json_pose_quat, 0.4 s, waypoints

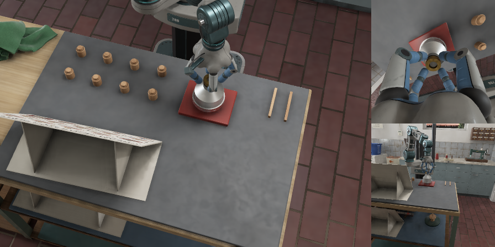R 435 159 153, 0 0 -100, -95 -30 0, 44, tips 0 -31 157, 31 0 158, 0 32 158, -31 0 157. Base. Camera 1201 278 1238, -48 -12 -87, -25 97 0
{"arm": {"position": [0.435, 0.159, 0.153], "rotation": [0.000, -0.807, 0.591, 0.000], "gripper": 0.044, "thumb": [0.000, -0.031, 0.157], "index": [0.031, 0.000, 0.158], "middle": [0.000, 0.032, 0.158], "ring": [-0.031, 0.000, 0.157]}, "base": [0.000, 0.000, 0.000]}

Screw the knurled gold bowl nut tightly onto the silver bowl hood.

{"arm": {"rotation": [-0.001, -0.861, 0.508, 0.001], "gripper": 0.043, "thumb": [0.000, -0.030, 0.157]}}
